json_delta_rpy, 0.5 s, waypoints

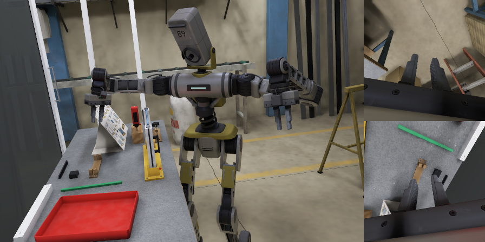R 366 -423 1043, 15 -15 -98, 87 -45 20, 26. L 424 402 1062, 21 14 -97, 32 92 20, 24. Base. Camera 1492 423 1436, -89 -34 -31, -33 94 -8

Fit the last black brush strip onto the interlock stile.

{"right": {"position": {"x": 6.6, "y": -38.0, "z": -37.8}, "rotation": {"roll": 4.4, "pitch": 1.8, "yaw": -34.5}}, "left": {"position": {"x": -0.2, "y": 0.2, "z": 0.0}}}
